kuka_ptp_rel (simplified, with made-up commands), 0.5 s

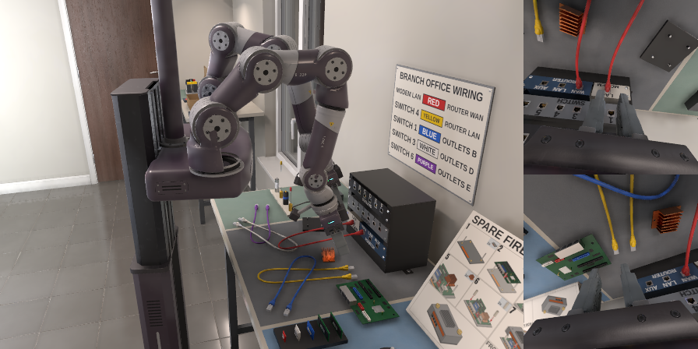R joints -10 45 34 115 9 -35 5, 385 -155 115, 37 -3 -93, 6 100 0, 32. L joints -26 16 74 75 -110 13 141, 420 64 143, 38 5 -92, -11 99 0, 22. Torso joints 910. Base. Camera 115 -1140 735, 5 93 -38, 100 -6 -2

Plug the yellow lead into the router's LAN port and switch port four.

R: PTP_REL {A1 -2.63, A2 2.24, A3 -0.02, A4 -2.17, A5 1.60, A6 0.84, A7 1.63}
L: PTP_REL {A1 1.05, A2 -0.81, A3 3.40, A4 -2.37, A5 -3.10, A6 -1.57, A7 -0.13}
